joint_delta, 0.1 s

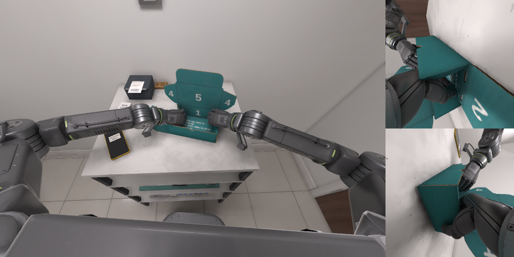R joints 51 49 -70 122 32 -46 -14, 507 -78 889, 66 -8 -75, 16 99 4, 16, tips 12 23 103, 17 53 103, 3 51 102, -10 59 102, -23 60 92. L joints 66 51 -90 111 48 -23 -43, 535 85 868, 77 -9 -63, 18 98 8, 0, tips 14 -36 103, 15 -47 105, 4 -43 106, -10 -40 101, -23 -41 91. Torso joints 695. Base. Camera 125 3 1356, 59 3 -81, 6 -100 0

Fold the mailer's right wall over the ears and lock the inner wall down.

R471504509514438515518484t506538481i499491498m500495499r500496500l500496500 L491494505497484498507500t497474485i502520490m500505497r500500501l500500500 B500500500
